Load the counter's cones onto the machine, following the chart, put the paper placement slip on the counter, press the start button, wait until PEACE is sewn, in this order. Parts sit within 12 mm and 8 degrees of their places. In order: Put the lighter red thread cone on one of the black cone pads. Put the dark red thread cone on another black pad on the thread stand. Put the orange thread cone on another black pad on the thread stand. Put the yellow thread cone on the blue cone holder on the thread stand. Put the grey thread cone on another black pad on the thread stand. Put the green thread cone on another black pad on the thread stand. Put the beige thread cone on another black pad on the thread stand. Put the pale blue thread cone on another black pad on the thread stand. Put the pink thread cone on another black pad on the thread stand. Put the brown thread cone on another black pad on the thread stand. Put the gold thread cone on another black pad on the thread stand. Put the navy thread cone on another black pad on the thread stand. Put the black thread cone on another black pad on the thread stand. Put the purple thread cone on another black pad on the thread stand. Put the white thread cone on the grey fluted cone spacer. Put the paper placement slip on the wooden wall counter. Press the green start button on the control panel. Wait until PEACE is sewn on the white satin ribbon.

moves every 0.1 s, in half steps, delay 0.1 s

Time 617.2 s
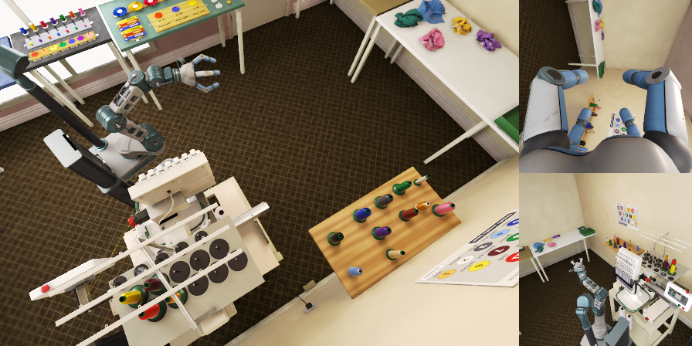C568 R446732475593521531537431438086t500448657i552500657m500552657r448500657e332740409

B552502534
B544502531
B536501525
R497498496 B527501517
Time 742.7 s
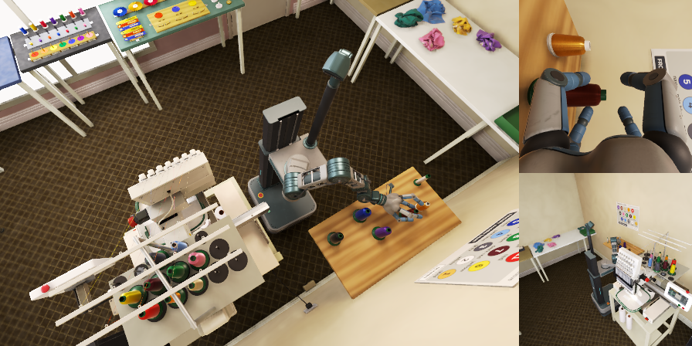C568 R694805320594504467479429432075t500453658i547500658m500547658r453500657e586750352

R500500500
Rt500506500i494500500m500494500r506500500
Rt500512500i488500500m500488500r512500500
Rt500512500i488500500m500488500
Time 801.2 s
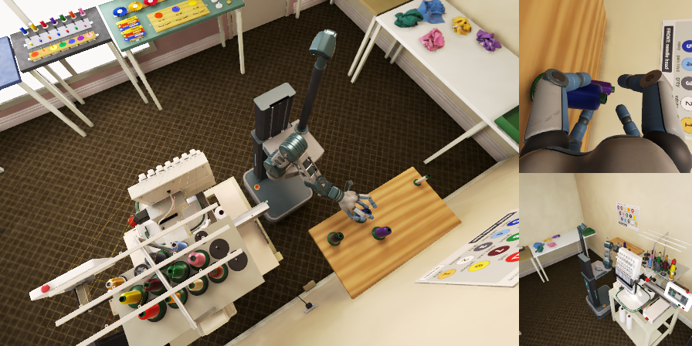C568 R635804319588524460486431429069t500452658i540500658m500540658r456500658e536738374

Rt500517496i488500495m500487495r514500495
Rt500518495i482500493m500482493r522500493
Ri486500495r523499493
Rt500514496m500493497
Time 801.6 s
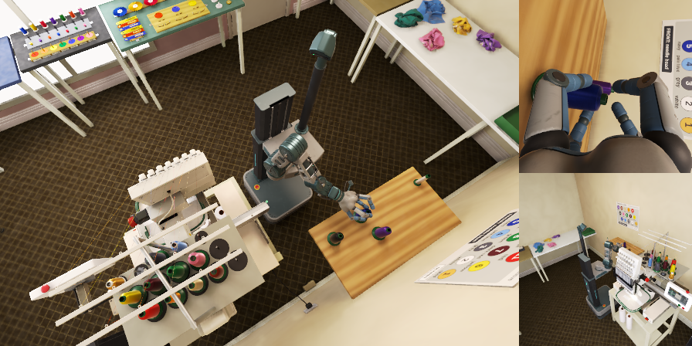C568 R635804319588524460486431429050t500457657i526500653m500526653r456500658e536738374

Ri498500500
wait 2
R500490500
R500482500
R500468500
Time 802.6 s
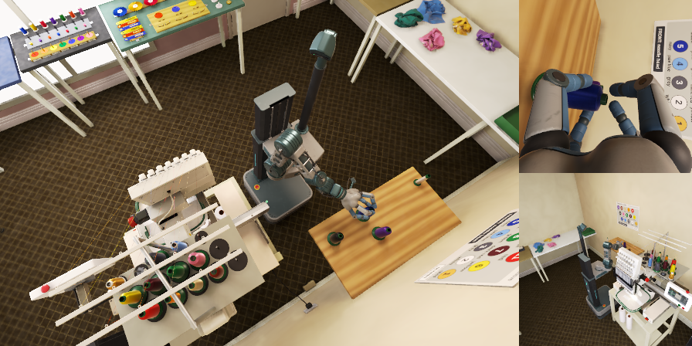C568 R635793319588524460486431429045t500457657i522500652m500522651r456500658e531737378

R502414499
R500418500
R500426500
R500442500
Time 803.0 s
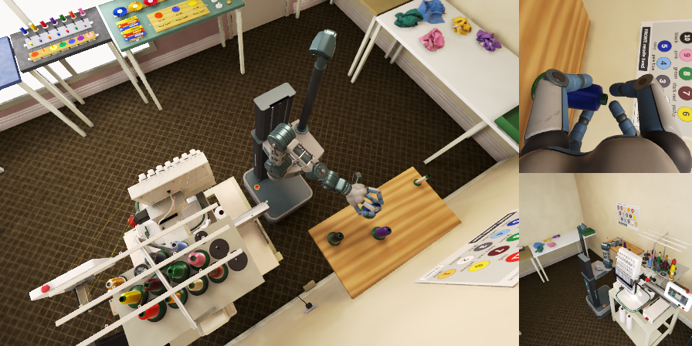C568 R635776320588524460486431428045t500457657i522500652m500522651r456500658e523736385

R500460500
R500480500
hold
hold
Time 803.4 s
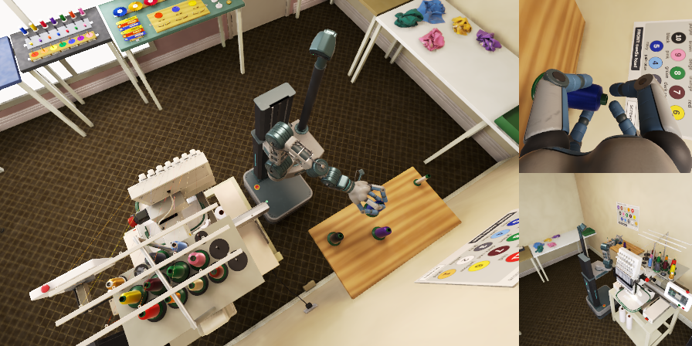C568 R635769320588524460486431429045t500457657i522500652m500522651r456500658e521737386

R487492493501502502500
R470482486502506504500
R449468474502510504500
R434460466503514505500
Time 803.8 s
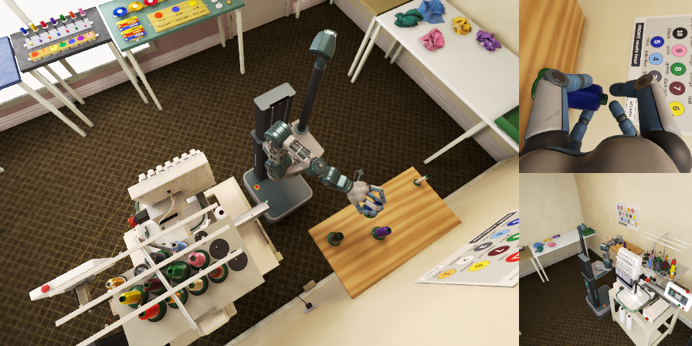C568 R631766317587526458485432428045t500457657i522500652m500522651r456500658e520737388

R415448456503520505500
R401442452503524505500
R393440449502528504500
R391442450502530504500
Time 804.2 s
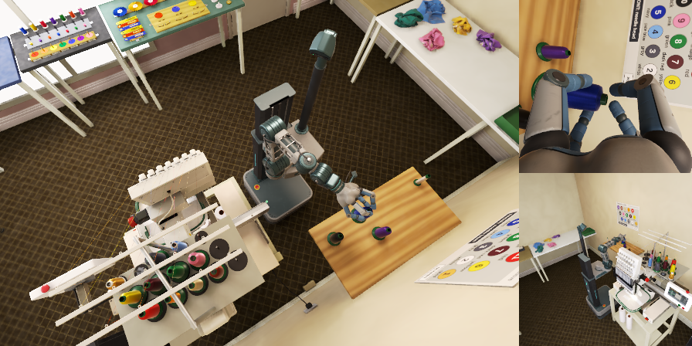C568 R615757309580529448479432429045t500457657i522500652m500522651r456500658e514738395

R391444453502532504500
R387444454501532502500e488500529
R386442457501532502500
R384444462501534502500
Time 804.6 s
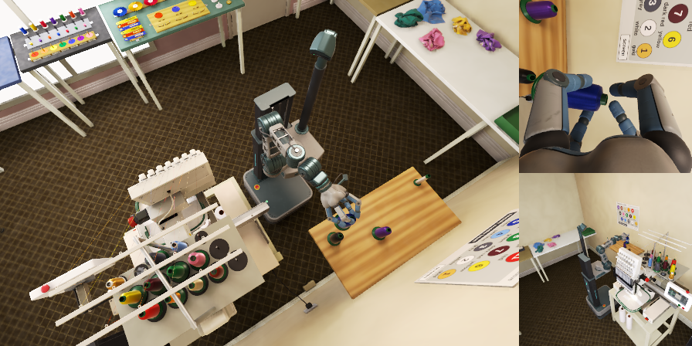C568 R588744297564532430463433436045t500457657i522500652m500522651r456500658e512738403

R385446464499536503500
R384448467498536501500
R382448470500536500500
R381450473500536500500
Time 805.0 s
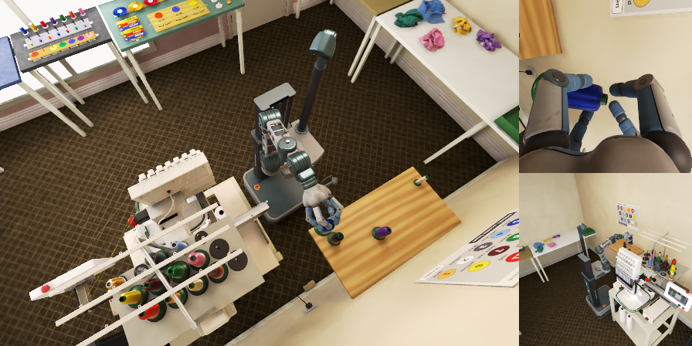C568 R563733290544532416449432447045t500457657i522500652m500522651r456500658e512738407

R379452474498536501500
R378454477498538501500
R377456479498538501500
R379458483498538501500
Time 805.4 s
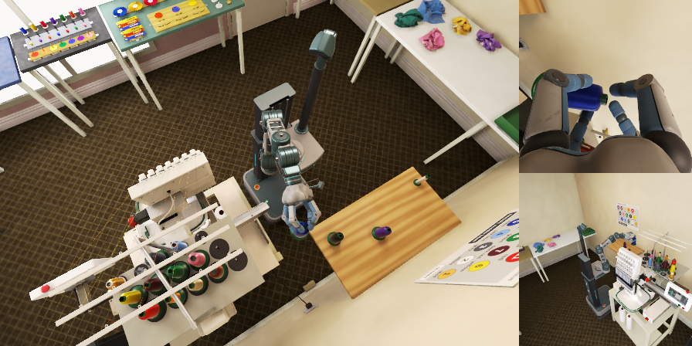C568 R537723285520532408437432462045t500457657i522500652m500522651r456500658e514738406

R376460485498538501500e505494479
R375462488497538499500t500513497r524501492
R371464489496538502500
R372468491496540502500
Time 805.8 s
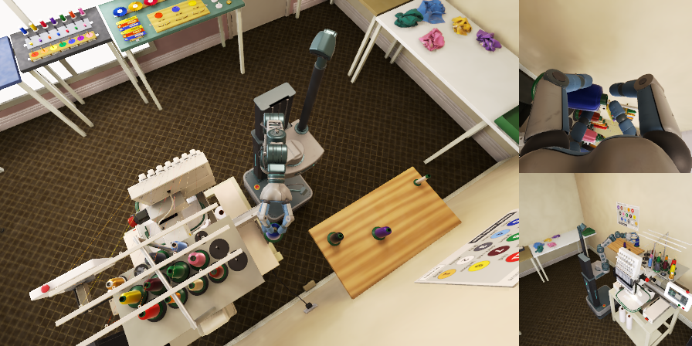C568 R509714282495531405429432481045t500457657i522500652m500522651r456500658e515737402

R372472491496540502500
R372478491496538502500
R371484494496538502500
R370490496496538502500
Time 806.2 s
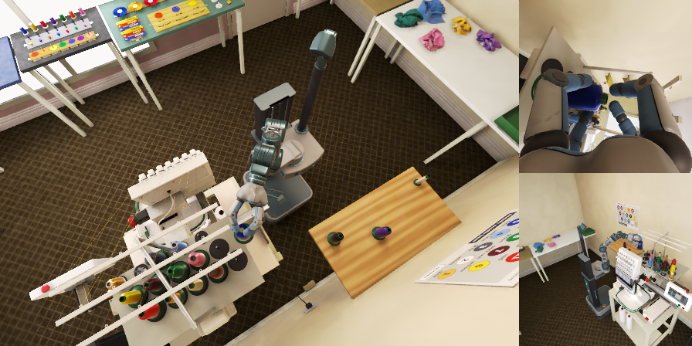C568 R482709280469529410428431502046t500457657i522500652m500522651r456500657e516736393

R379496496497536504500
R388502496497532504500
R398506498497528504500
R410510499496526502500
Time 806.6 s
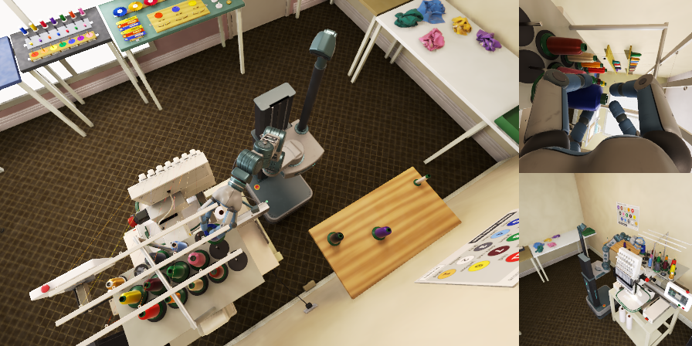C568 R456709280448528419432430520046t500457657i522500652m500522651r456500657e515737383

R430510500498520501500
R454508499499514503500
R478504500
hold
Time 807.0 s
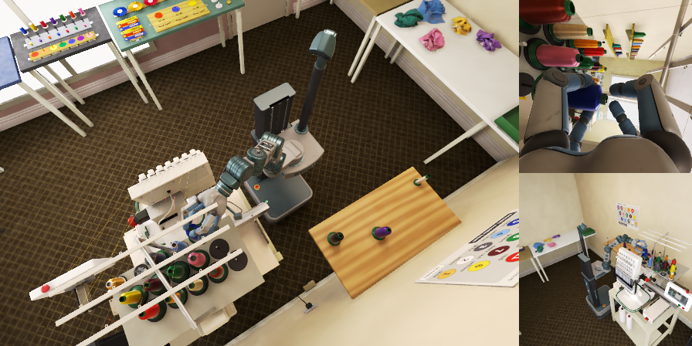C568 R442711280438526426435429529046t500457657i522500652m500522651r456500657e512738376

hold
hold
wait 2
R500506500499502498500
R498512501
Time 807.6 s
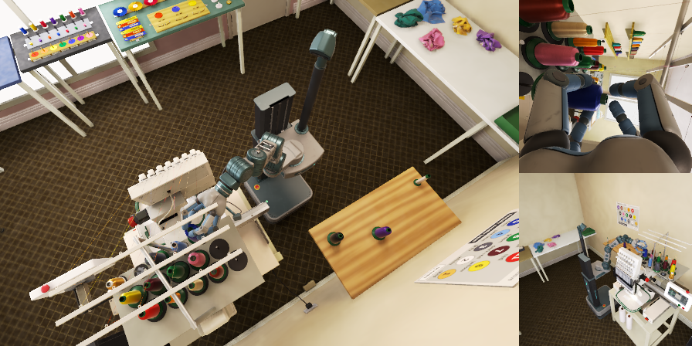C568 R442710280438526426436429529046t500457657i522500652m500522651r456500657e512738376

R500518500
R498522501
R500530500
R500534500e495498530
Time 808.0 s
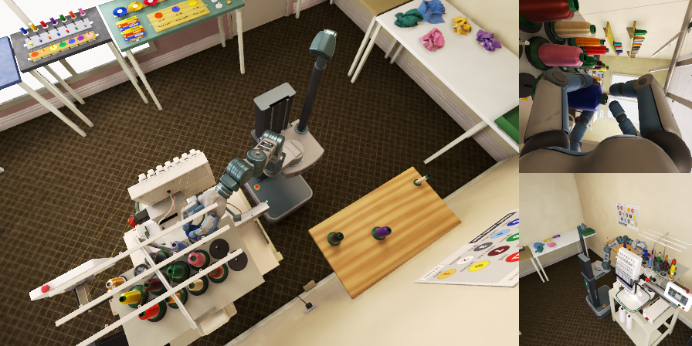C568 R442714280437526427436430530046t500457657i522500652m500522651r456500657e513737378

R501538502e495498530
R499540503
R502540499
R504538498
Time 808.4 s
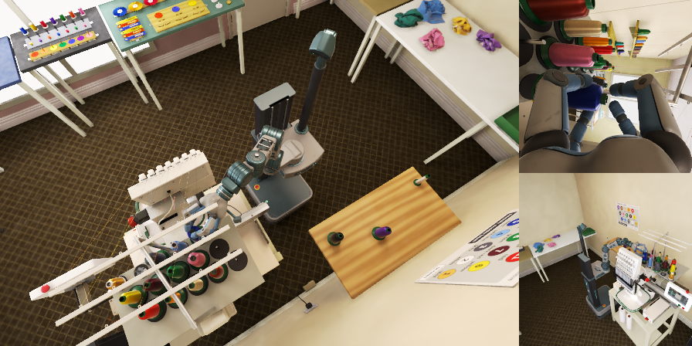C568 R441722281437526427436430531046t500457657i522500652m500522651r456500657e513737384

R501532502
R499524503
R500516500
R502510499
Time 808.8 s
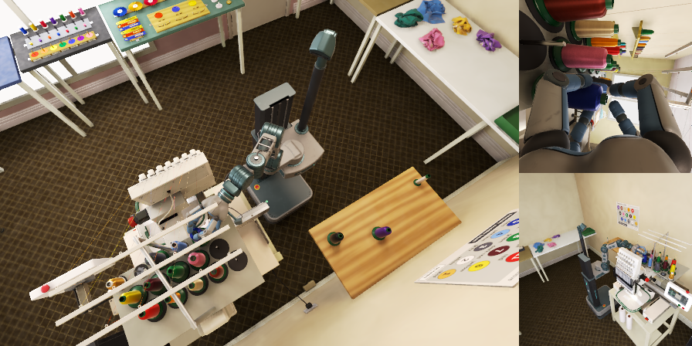C568 R442729281437526427436430530046t500457657i522500652m500522651r456500657e513737388

R502506499
hold
hold
hold
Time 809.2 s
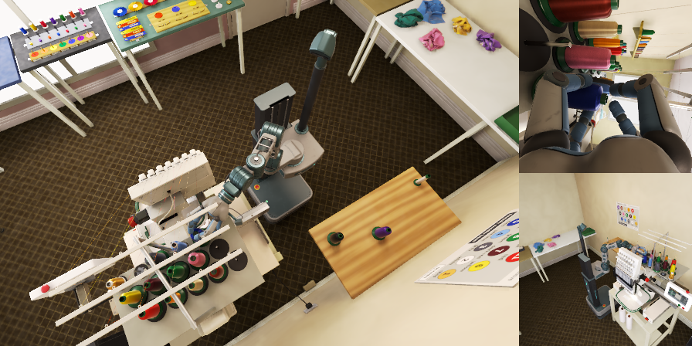C568 R442731280437526427436430530046t500457657i522500652m500522651r456500657e513737388

Rt500507499r512500497
Rt500499500r499500500
Rt500498500i502500500m500502500r498500500
Rt500496500i505500501m500505501r496500500
Rt500492500i518500503m500518503r492500500
Rt500490500i522500504m500522505r491500500
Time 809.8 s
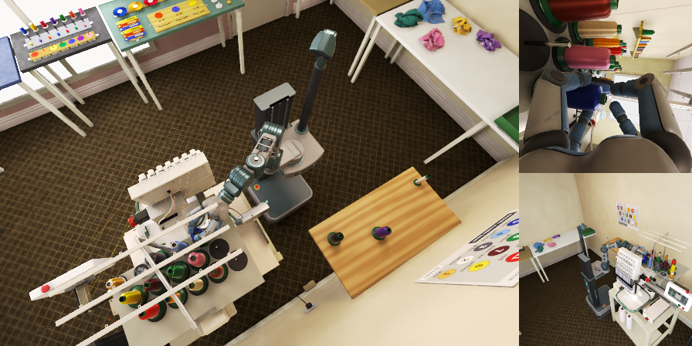C568 R442730280437526427435430530052t500453657i525500652m500525651r453500657e513737388

Rt500494500i520500504m500520505r494500500
Rt500501500i513500503m500514503r501500500
Ri508500502m500508502
hold
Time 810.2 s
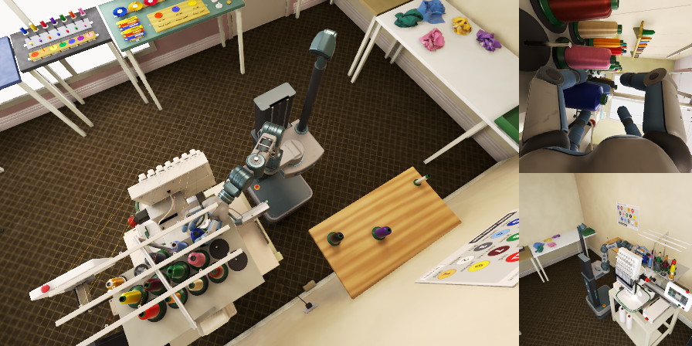C568 R442731280437526427435430530080t500447657i547500657m500546657r447500658e513737388

Rm500503501
hold
Rm500501500
R500498500
R500486500
R500472500
R500448500
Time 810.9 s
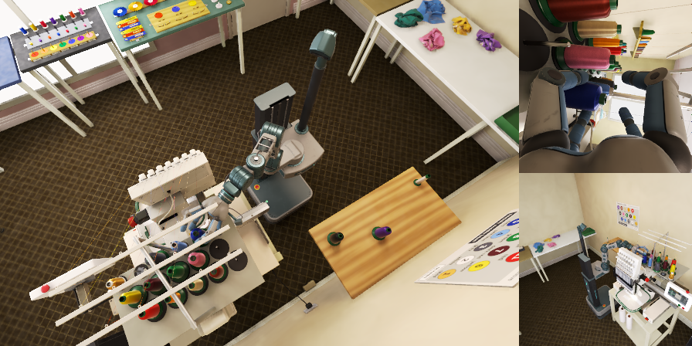C568 R442729280437526427435430530082t500449657i550500658m500550658r449500658e513737388

R504434503500498500500
R527448513500490500500
R555474524500480500500
R583490530500468500500
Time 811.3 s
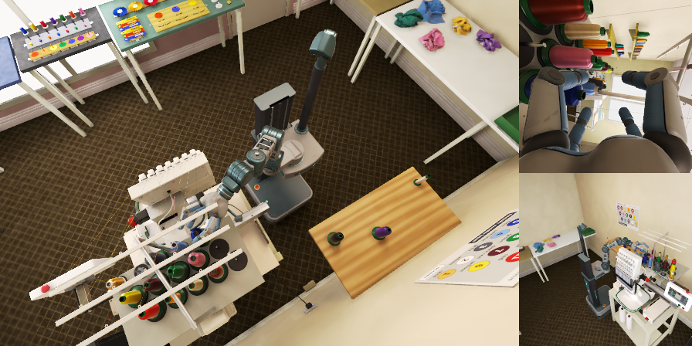C568 R444719281440527425434430528082t500449657i550500658m500550657r449500658e513737385

R603502522502462499500
R617518505503458496500
R626530492503454496500
R624542484504454498500
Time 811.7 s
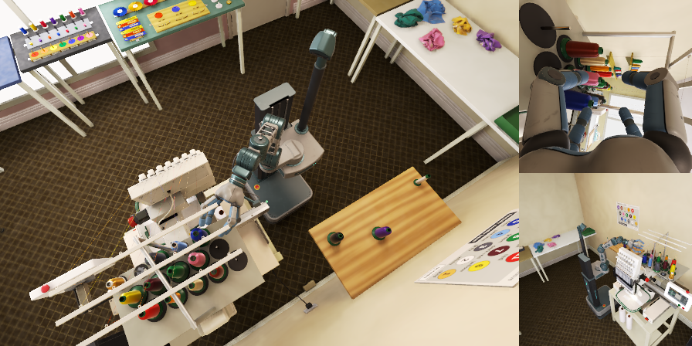C568 R465719285460527413429430511082t500449657i550500658m500550657r449500658e515736400

R622550480504456498500
R622556476504456498500
R621560474504458498500e487500514
R619564478501460497500
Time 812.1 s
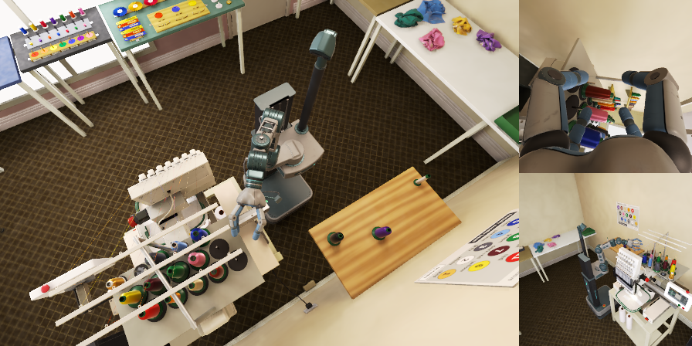C568 R491728281489529405429431487082t500449657i550500658m500550657r449500658e514737407

R618566480501460497500
R618568485499462498500
R617570488500464500500
R615570493500466500500
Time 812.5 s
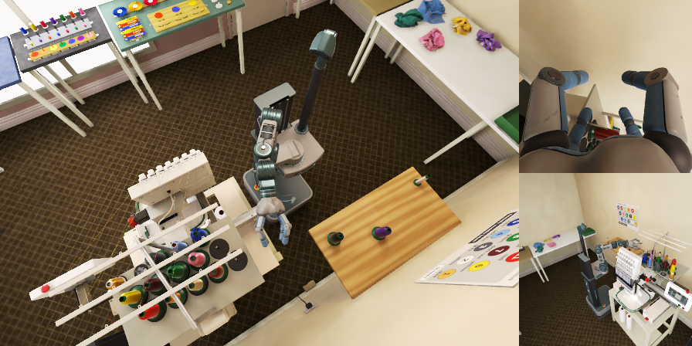C568 R516742277515530406435431468082t500449657i550500658m500550657r449500658e512737408

R617568496499468498500
R615568502499470498500
R615568506499472498500
R614570512499474498500
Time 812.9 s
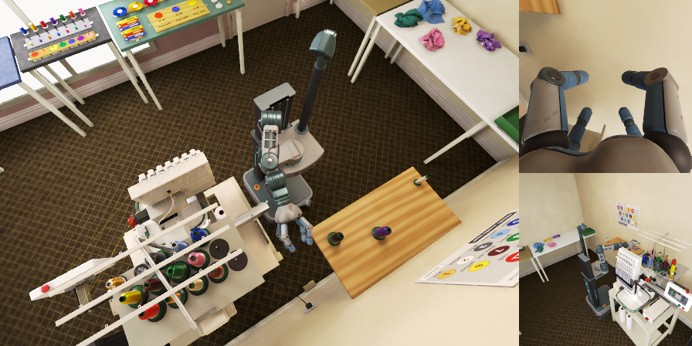C568 R538754276534529410442431456082t500449657i550500658m500550657r449500658e512737404

R614568516499474498500
R612568522499476498500
R612568526499476498500
R611568529499478498500
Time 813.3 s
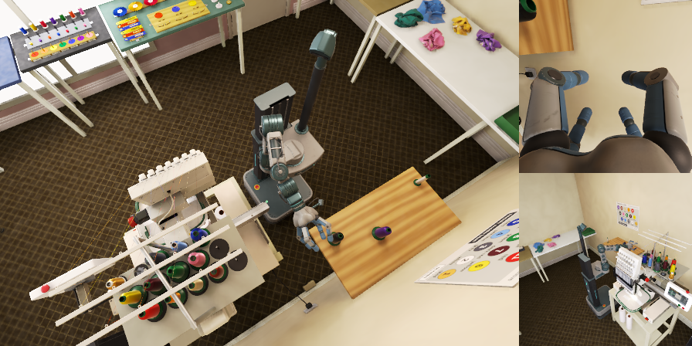C568 R566771279552527419452432446082t500449657i550500658m500550657r449500658e514736399

R608564531498480496500
R597558531498482496500
R580548529499486498500
R560536521499490498500
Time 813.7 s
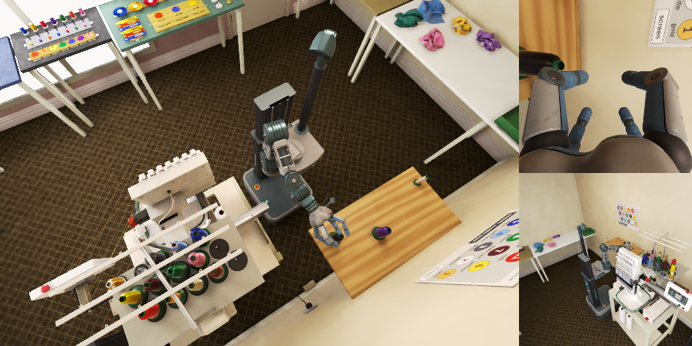C568 R588784286564525427459432440082t500449657i550500658m500550657r449500658e518736390

R540524513498492501500
R520512508
R506502504500498500500
hold
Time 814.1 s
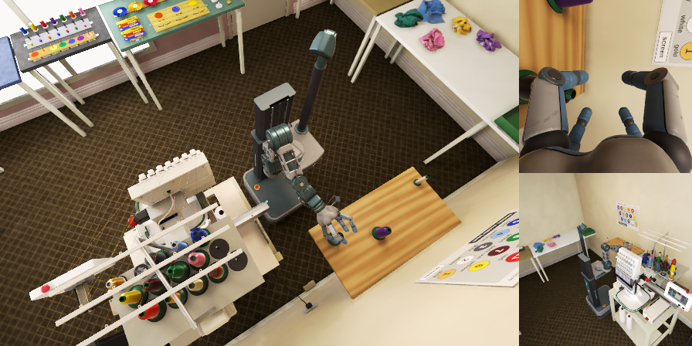C568 R598790289568524431462431438082t500449657i550500658m500550657r449500658e521736385

hold
hold
hold
R497514499
R496530500
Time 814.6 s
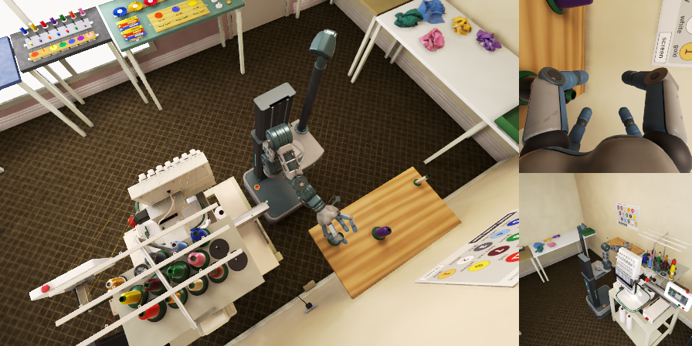C568 R598790289568524431462431438082t500449657i550500658m500550657r449500658e521736385

R496544500
R498548501e507508470
R500548500
R498542501
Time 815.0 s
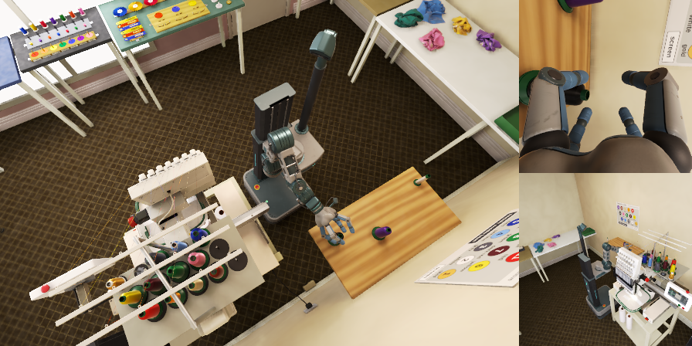C568 R597798289568524431462431438082t500449657i550500658m500550657r449500658e522737381

R500530500
R500518500
R498508501
R500502500
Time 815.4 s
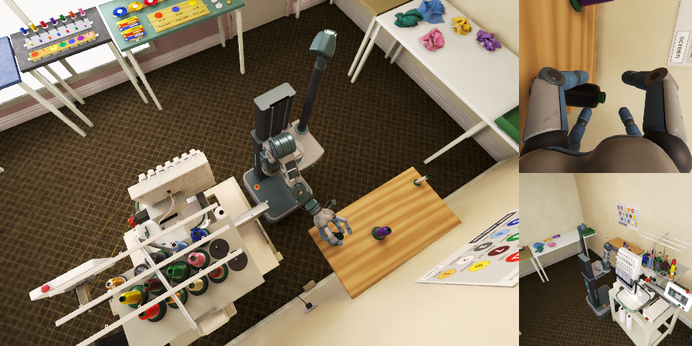C568 R597804289568524431462431438082t500449657i550500658m500550657r449500658e524739376

hold
Rt500506500i494500500m500494500r506500500
Rt500512500i488500500m500488500r512500500
Rt500512500i488500500m500488500r512500500
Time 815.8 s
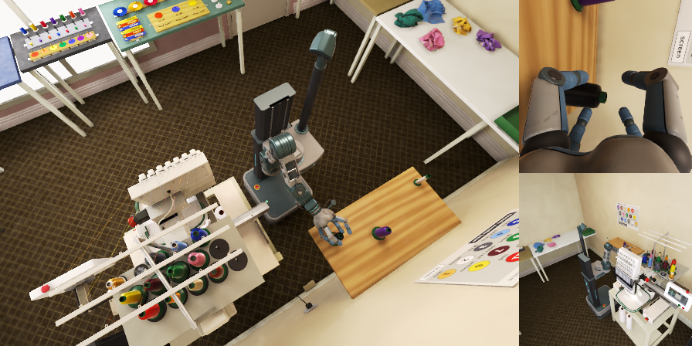C568 R597805289568524431462431438080t500450657i549500658m500549658r450500658e524739376

Rt500498500i487500500m500488500r512500500
Rt500501500i496500500m500495500r502500500
Rt500507498i494500497m500494497r509500497
Rt500516496i488500495m500488495r514500495
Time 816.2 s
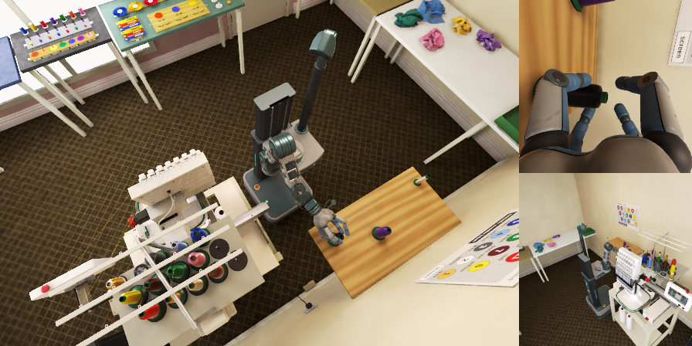C568 R597805289568524431462431438062t500455658i535500658m500536658r460500658e524739376

Rt500517495i482500492m500483493r521500492
hold
Rt500513496i493500497m500493497r521499492
hold
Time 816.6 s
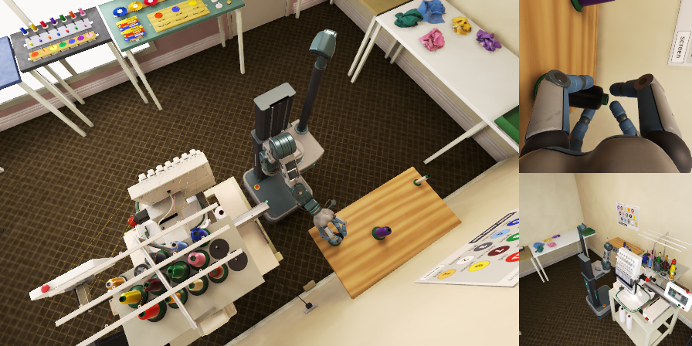C568 R597805289568524431462431438042t500460657i521500651m500522652r460500657e524739376

Ri501500501r521499493
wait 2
R500492500
R500482500
R500468500
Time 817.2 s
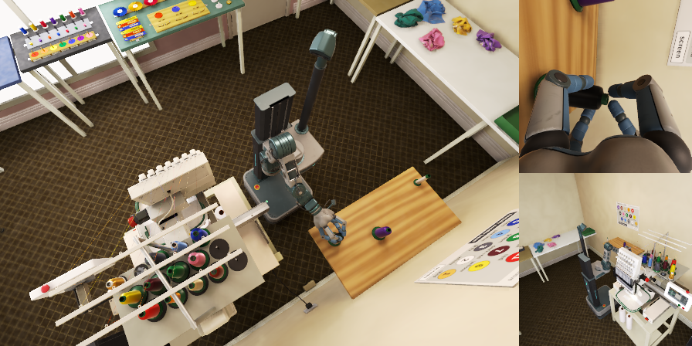C568 R597804289568524431462431438040t500460657i520500651m500520651r460500657e524738376

R500456500
R500440500
R500428500
R500418500
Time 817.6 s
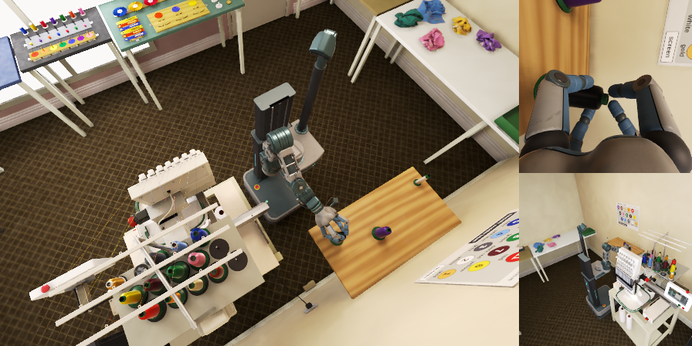C568 R597793289568524431462431438040t500460657i520500651m500520651r460500657e521737382

R500414500
R501418502
R500426500
R500442500r521499493
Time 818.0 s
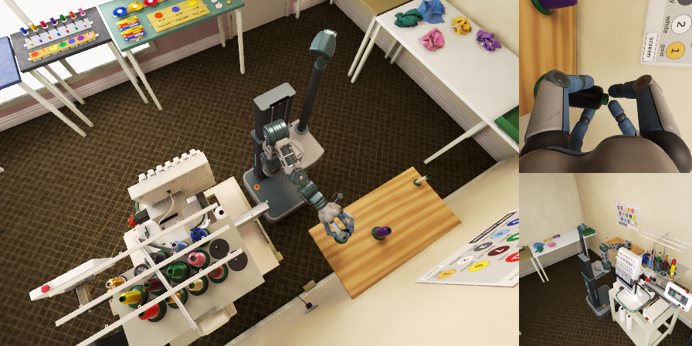C568 R597776289568525431462431438040t500460657i520500651m500520651r460500657e517736391

R500460500499500498500r521499493
R500480500r521499493
Rr521499493
Rr521499493
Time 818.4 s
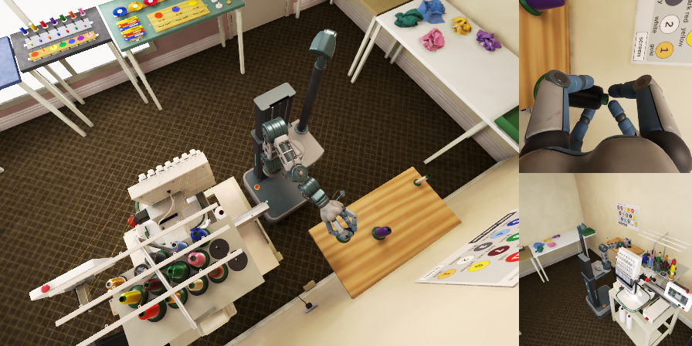C568 R597769289568524431462431438040t500460657i520500651m500520651r460500657e516736393

Rr521498493
Rr521498493
R495494498501502502500r521498493
R483484493504504503500r521498493
R466470486504510503500r521498493
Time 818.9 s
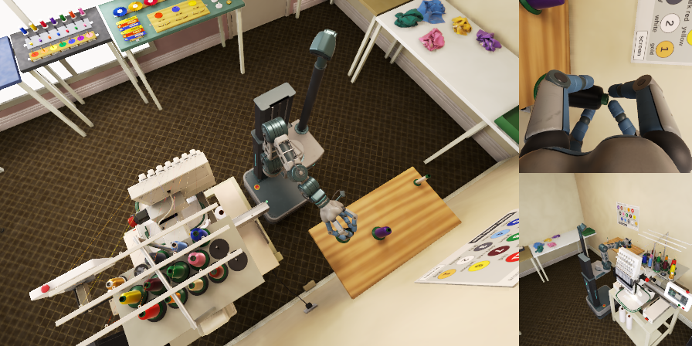C568 R596768289568525431462431438040t500460657i520500651m500520651r460500657e516736394

R446454478505514504500r521498493
R427442472507520505500r521498493
R409432466507526505500r521498493
R399426464505528504500r521498493
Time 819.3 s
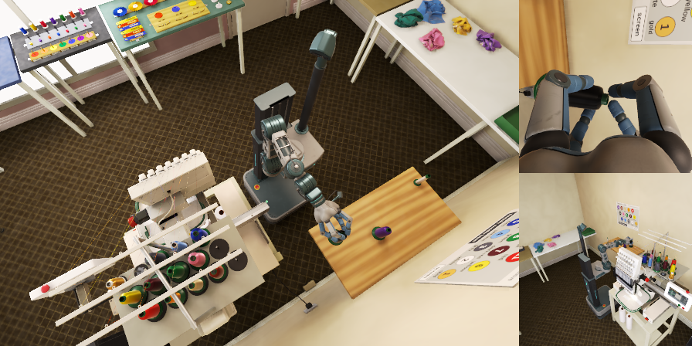C568 R584759284558530425457433440040t500460657i520500651m500520651r460500657e515737397

R393424467504530503500r521498493
R391428470503532501500r521498493e495500507
R390428473500534500500r521498493
R388430478500536500500r521498493
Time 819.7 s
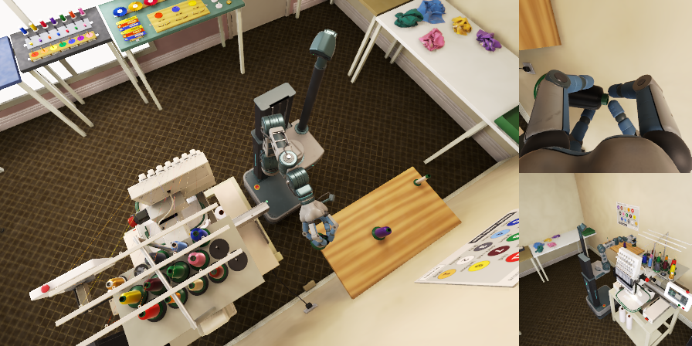C568 R560743277540533414446433449040t500460657i520500651m500520651r460500657e514737400

R387432481500536500500r521498493
R386434484500536500500r521498493
R383436486500538500500r521498493
R383440490500538500500r521498493
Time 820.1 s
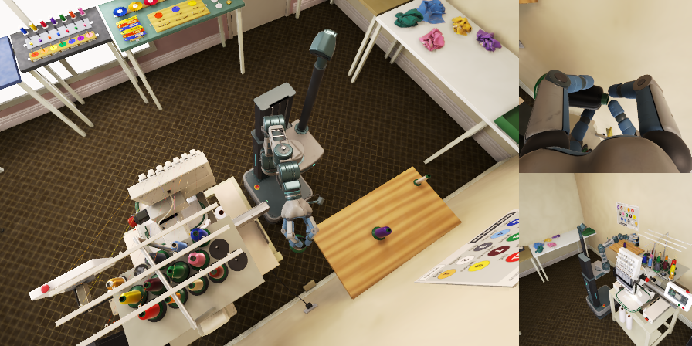C568 R535729273517533407434434464040t500460657i520500651m500520651r460500657e515737399

R382444493498538501500r521498493
R378446495496538502500r521498493
R377452496496540502500r521498493
R376458494496540500500r521498493
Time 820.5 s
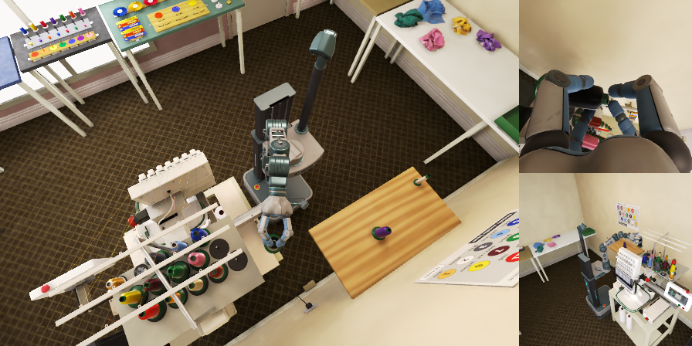C568 R509717272491533406427433484040t500460657i520500651m500520651r460500657e518737393

R376464494496542500500r521497493
R376472494496542502500r521497493
R385484494495538503500r521497493
R393494492495534503500r521497493
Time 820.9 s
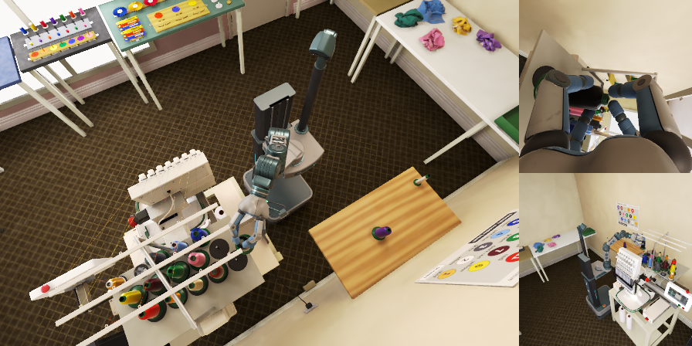C568 R482710271465531412426433507040t500460657i520500651m500520651r460500657e520737382

R401500494497530504500r521497493
R420506493497526504500r521497493
R444508492497518504500r521497493e492506471
R467504497498512501500r521497493e490504480
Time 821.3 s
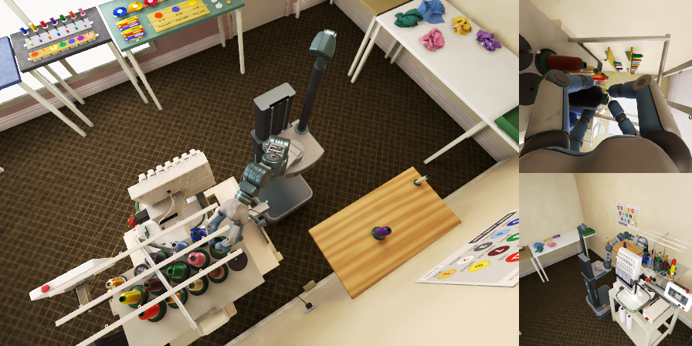C568 R463711270447528420430432522040t500460657i520500651m500520651r460500657e519738373

R484502499r521497493e497502490
Rr521497493e502500499
Rr521497493
Rr521497493
